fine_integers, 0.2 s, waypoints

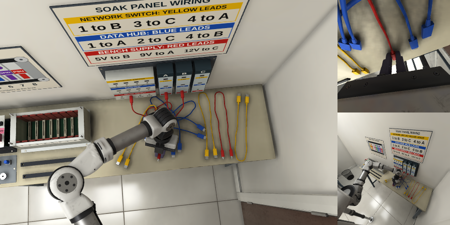R 631 -167 15, -36 19 -91, -46 -89 0, 11. Base. Camera 491 -165 1189, 24 -6 -97, -25 -97 0
63097,-16679,1508,-28916,7080,6222,1067,0,0,0

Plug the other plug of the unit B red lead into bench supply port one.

63096,-16681,2258,-28892,7141,6217,0,0,0,0
